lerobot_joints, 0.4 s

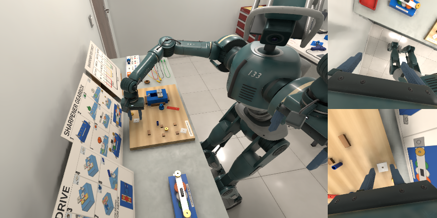R joints 98 26 -113 69 -76 74 -35, 573 -183 49, 0 -1 -100, 96 -27 1, 42. L joints 32 127 4 124 139 -101 29, 231 347 335, 0 0 -100, 0 -100 0, 110. Torso joints 377. Base. Camera 595 513 706, -19 -72 -67, -95 29 -5
{"right_j1.pos": 97.8, "right_j2.pos": 26.2, "right_j3.pos": -113.3, "right_j4.pos": 68.8, "right_j5.pos": -76.3, "right_j6.pos": 74.4, "right_j7.pos": -35.0, "right_grip.pos": 38, "left_j1.pos": 31.7, "left_j2.pos": 126.6, "left_j3.pos": 3.7, "left_j4.pos": 123.8, "left_j5.pos": 138.6, "left_j6.pos": -100.9, "left_j7.pos": 29.1, "left_grip.pos": 100, "t1.pos": 377.4, "forward.pos": 0.0, "left.pos": 0.0, "turn_left.pos": 0.0}

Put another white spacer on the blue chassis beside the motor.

{"right_j1.pos": 96.9, "right_j2.pos": 26.2, "right_j3.pos": -113.6, "right_j4.pos": 68.5, "right_j5.pos": -76.8, "right_j6.pos": 73.5, "right_j7.pos": -34.7, "right_grip.pos": 38, "left_j1.pos": 31.6, "left_j2.pos": 126.6, "left_j3.pos": 3.7, "left_j4.pos": 123.7, "left_j5.pos": 138.6, "left_j6.pos": -100.9, "left_j7.pos": 29.2, "left_grip.pos": 100, "t1.pos": 377.4, "forward.pos": -0.1, "left.pos": -0.1, "turn_left.pos": 0.0}
